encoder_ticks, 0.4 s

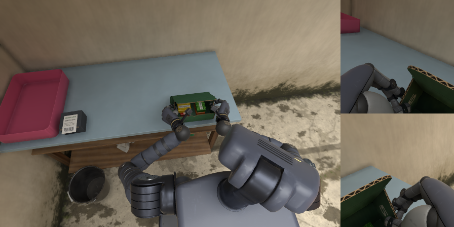R joints 36 31 -63 118 -18 -88 130, 565 -101 109, 68 37 -63, 59 -79 17, 3, tips 21 38 124, 23 60 126, 8 53 124, -10 43 56, -22 42 51. L joints 26 26 -53 120 -28 -93 125, 549 127 110, 74 -27 -62, -46 -87 -18, 0, tips 23 -38 124, 28 -56 127, 8 -48 123, -10 -43 55, -22 -42 51. Torso joints 654. Base. Camera -15 152 972, 52 -1 -85, -5 -100 -2
2452,2400,1337,3391,1842,1051,3525,3,21,38,124,23,60,126,8,53,124,-10,43,56,-22,42,51,2339,2345,1441,3415,1730,992,3466,0,23,-38,124,28,-56,127,8,-48,123,-10,-43,55,-22,-42,51,654,0,0,2048

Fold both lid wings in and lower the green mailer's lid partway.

2454,2401,1337,3386,1851,1059,3520,39,16,16,124,23,83,124,8,72,125,-10,41,60,-21,39,55,2341,2347,1442,3410,1749,1001,3457,0,20,-67,111,19,-35,119,5,-39,118,-10,-43,56,-21,-41,51,654,0,0,2048
